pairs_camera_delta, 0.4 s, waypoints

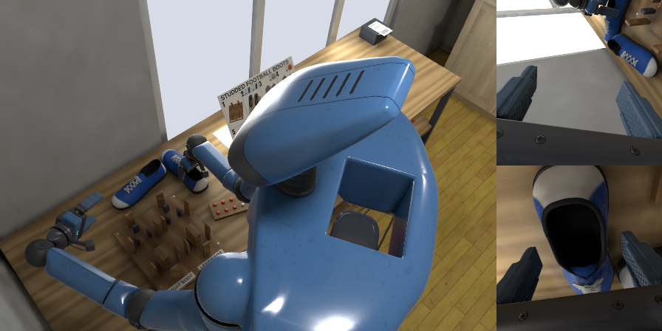R -233 22 1896, -20 45 87, -74 51 -43, 94. L -467 130 1402, 36 -45 81, -38 73 57, 94. Base. Camera 2388, 4 -61 -79

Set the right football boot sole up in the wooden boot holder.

R: position x=-2 y=+31 z=+40 rotation rx=+0.1 ry=+0.0 rz=+0.0 | L: position x=+10 y=-15 z=-12 rotation rx=+7.9 ry=+14.6 rz=-3.1 | base forward=+0 left=+0 turn_left=+0.0
